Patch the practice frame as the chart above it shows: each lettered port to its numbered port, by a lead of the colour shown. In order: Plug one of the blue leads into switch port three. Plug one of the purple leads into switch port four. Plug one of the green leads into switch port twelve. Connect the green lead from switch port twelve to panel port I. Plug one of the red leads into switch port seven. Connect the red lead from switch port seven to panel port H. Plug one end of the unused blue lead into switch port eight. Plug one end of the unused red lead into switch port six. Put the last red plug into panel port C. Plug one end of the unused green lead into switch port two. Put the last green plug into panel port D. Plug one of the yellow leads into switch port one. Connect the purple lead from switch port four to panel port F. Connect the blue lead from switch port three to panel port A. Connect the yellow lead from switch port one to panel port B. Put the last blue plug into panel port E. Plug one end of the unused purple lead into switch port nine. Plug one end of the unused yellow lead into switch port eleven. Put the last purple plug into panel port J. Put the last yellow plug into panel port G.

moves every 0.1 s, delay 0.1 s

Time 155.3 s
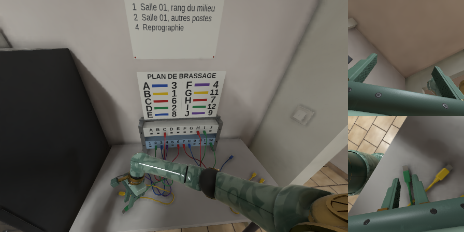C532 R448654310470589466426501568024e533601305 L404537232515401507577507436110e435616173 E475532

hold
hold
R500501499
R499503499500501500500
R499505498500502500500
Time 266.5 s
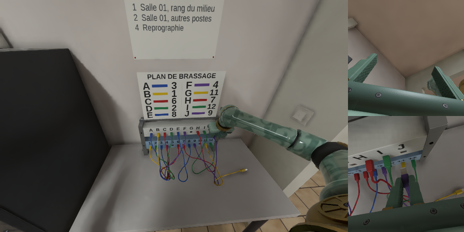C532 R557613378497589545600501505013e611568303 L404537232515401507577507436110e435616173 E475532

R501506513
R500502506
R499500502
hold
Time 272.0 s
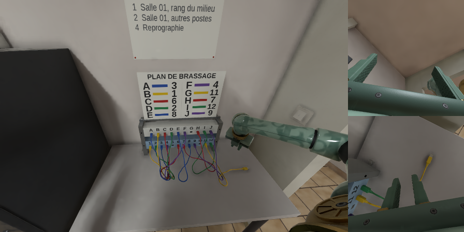C532 R591628363526594521559501420024e619558296 L404537232515401507577507436110e435616173 E475532

R530545483498534505500
R526545485498531504500
R522542488499527503500
R514533492500518502500
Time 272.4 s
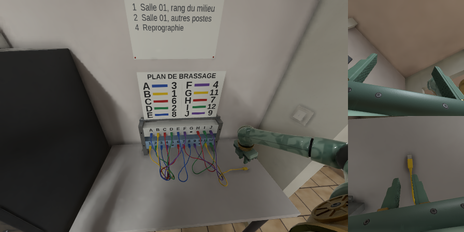C532 R602647357527596505517501401024e618564295 L404537232515401507577507436110e435616173 E475532

R507523496500509501500
R503512498500503501500
hold
hold
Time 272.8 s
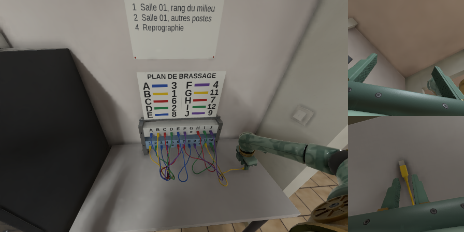C532 R604653356526597503509501400024e617567295 L404537232515401507577507436110e435616173 E475532

hold
hold
R501502500500499498500
R502503501500499497500
R502504502500499497500
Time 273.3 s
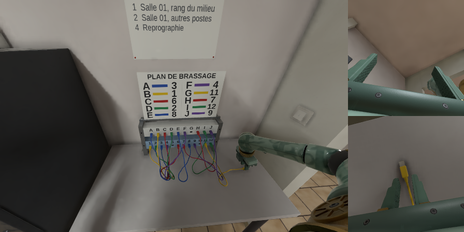C532 R605654356528596503510501400024e617568295 L404537232515401507577507436110e435616173 E475532

R502504502501498497500
R502504501501498497500
R502504500500499497500
R503504501500499497500
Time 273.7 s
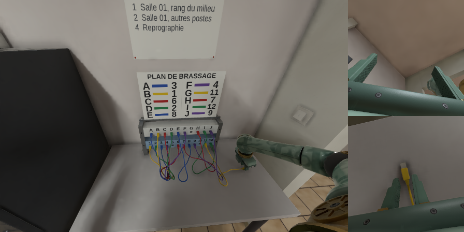C532 R606656356532595504512501401024e616570296 L404537232515401507577507436110e435616173 E475532

R503504501501500497500
R502504500501500497500
R502504500500500497500
R503504500500500496500
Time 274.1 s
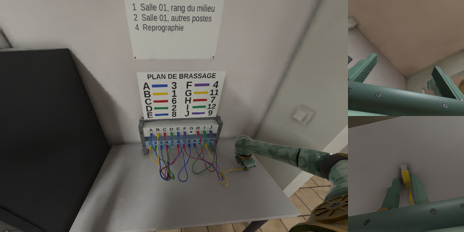C532 R607658357536593505512501401024e614572296 L404537232515401507577507436110e435616173 E475532

R503504500501500496500
R501505500
R500504500
R500502500
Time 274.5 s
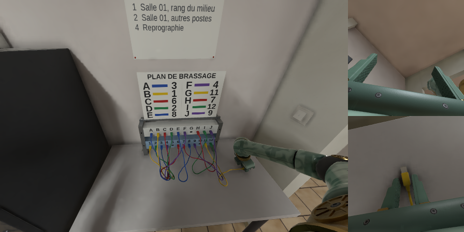C532 R607660357539592506512501401024e613574296 L404537232515401507577507436110e435616173 E475532

hold
hold
R500500499500500500476
hold
hold
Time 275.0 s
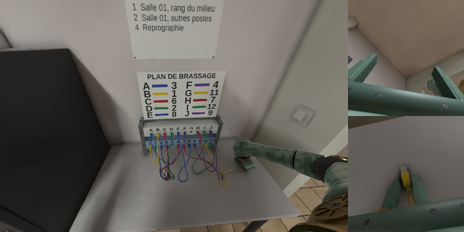C532 R607660357539592506512501401013e613574296 L404537232515401507577507436110e435616173 E475532

hold
hold
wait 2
R500489501
R500478502499500500500
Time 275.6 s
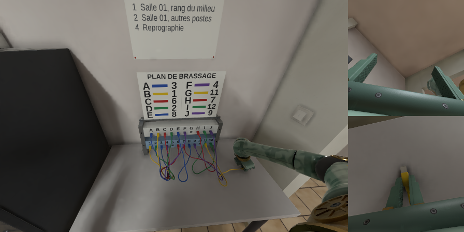C532 R607660356539592506512501401013e613574296 L404537232515401507577507436110e435616173 E475532

R500465506498500500500
R498457510498500500500
R496453516498500500500
R494454520497500500500
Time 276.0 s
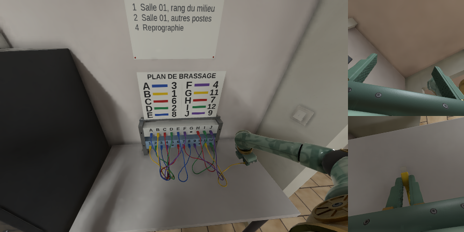C532 R607644360539592504513499401013e616566298 L404537232515401507577507436110e435616173 E475532

R490456522497496499500
R485458523497489498500
R478461522498480497500
R472465520499474496500
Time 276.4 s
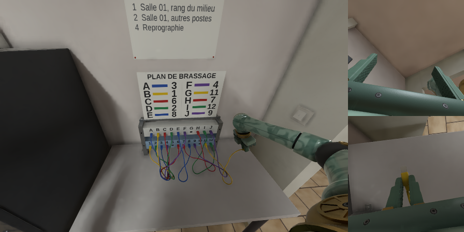C532 R602626369540592504523494403013e612566303 L404537232515401507577507436110e435616173 E475532

R465469515500470496500
R460472511501469496500
R456477506501468497500
R454481502502468498500
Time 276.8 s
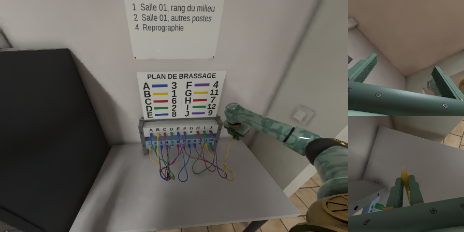C532 R586613376539589523563492422013e609566306 L404537232515401507577507436110e435616173 E475532

R452484499503469498500
R451487497504469499500
R451490496504469501500
R451493494503469502500
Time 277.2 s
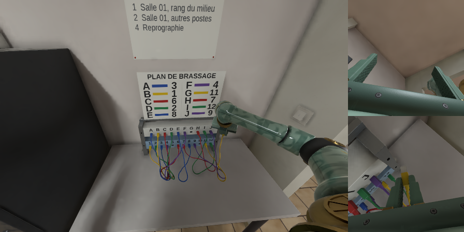C532 R566606375526587542591493459013e607568307 L404537232515401507577507436110e435616173 E475532

R450497493502470502500
R450500492501472503500e489515503
R451505493501480503500
R453511496501489503500
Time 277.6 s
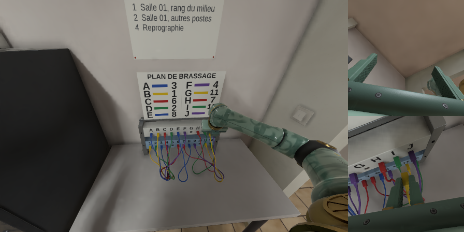C532 R544605373503586551600497499013e602574309 L404537232515401507577507436110e435616173 E475532

R459518505500496503500
R468521514500499503500
R481517518
R492510516
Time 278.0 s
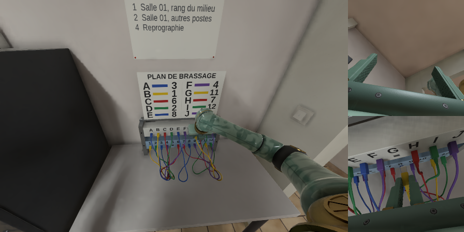C532 R530612375497586551600500506013e593581312 L404537232515401507577507436110e435616173 E475532

R499504510
R501501503
hold
hold
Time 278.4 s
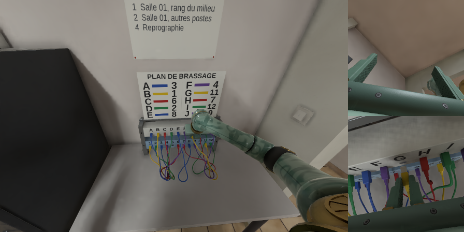C532 R527615379497586551600501506013e589583313 L404537232515401507577507436110e435616173 E475532

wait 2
R500499501
R500499503499500500500
R500499504
R500500504
R500500503
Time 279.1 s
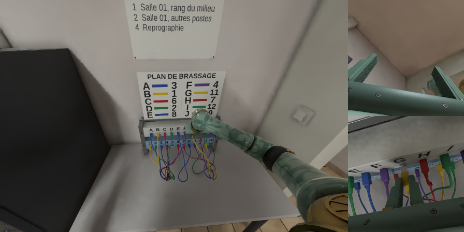C532 R528615381497586551600500506013e589583314 L404537232515401507577507436110e435616173 E475532

R500499504
R499499505
R499499505
R500500506
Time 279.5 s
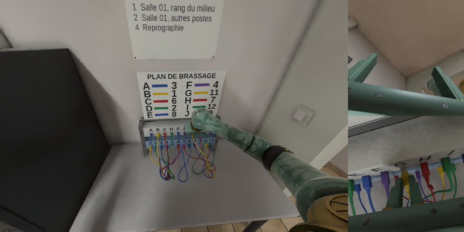C532 R527615383497586550600501506013e587583314 L404537232515401507577507436110e435616174 E475532

R500500507
R500500507
R500500508
R500500510
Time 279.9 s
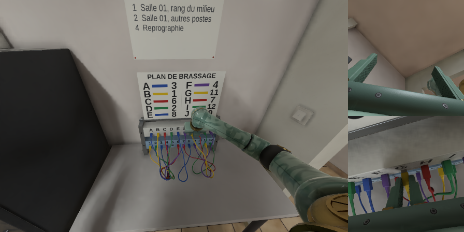C532 R527615384497587550600501506013e586583315 L404537232515401507577507436110e435616174 E475532

R500500511
R500500512
R500500511
R500500512
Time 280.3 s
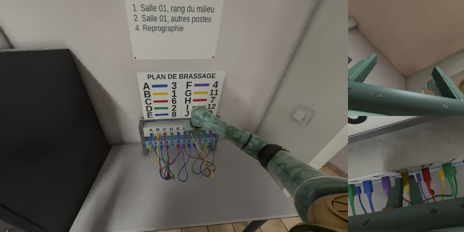C532 R527615386497587549600500506013e585582317 L404537233515401507577507436110e435616174 E475532

R500500513
hold
hold
R500500505
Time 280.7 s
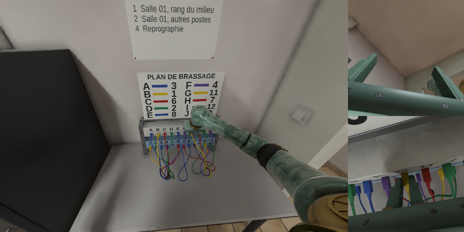C532 R527615386497588548600500506013e585582317 L403537233515401507577508436110e435616175 E475532

R500501499
R500500498
R500500498
hold
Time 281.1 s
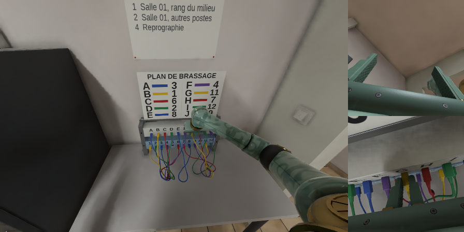C532 R527615384497586551600501506013e586583315 L404537232515401507577507436110e435616173 E475532

hold
R500500499500500500511
R500498498
R501489494499500500500
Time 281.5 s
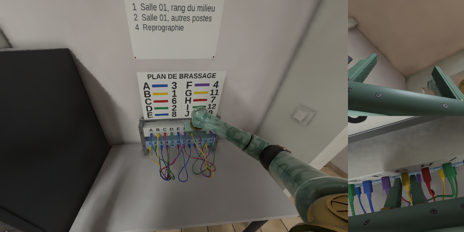C532 R527615384497586551600501506024e587583315 L404537232515401507577507436110e435616173 E475532

R503477490498500500500
R510462487496500500500
R516453483495500500500
R519457470494500499500
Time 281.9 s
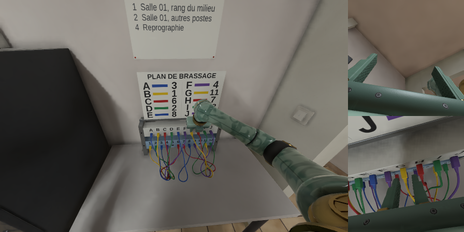C532 R531600379496588547600501506024e591576316 L404537232515401507577507436110e435616173 E475532

R519468456494500499500
R517477449494500499500
R514482449493500499500
R510487460
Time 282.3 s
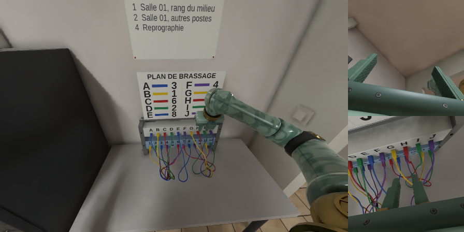C532 R538589360497592540600501506024e603564313 L404537232515401507577507436110e435616174 E475532

R507492473496500500500
R504497485
hold
hold
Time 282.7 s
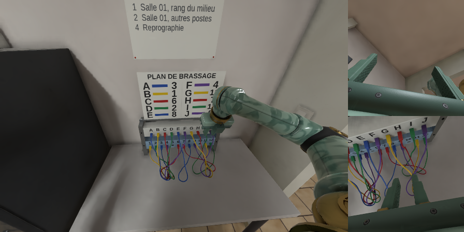C532 R539587352497593537600501506024e606560311 L404537232515401507577507436110e435616173 E475532

hold
hold
hold
hold
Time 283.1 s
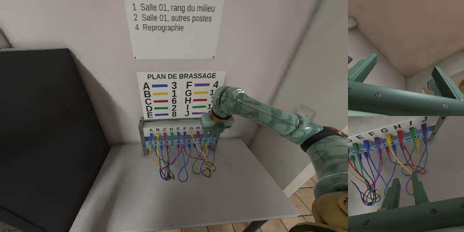C532 R539587352497593537600501506024e606560311 L404537232515401507577507436110e435616173 E475532

hold
hold
hold
hold
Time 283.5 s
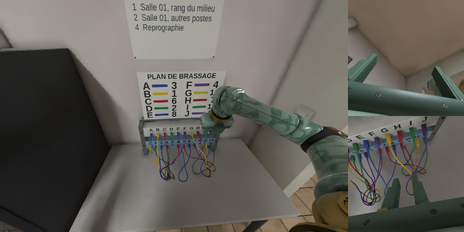C532 R539587352497593537600501506024e606560311 L404537232515401507577507436110e435616173 E475532

done
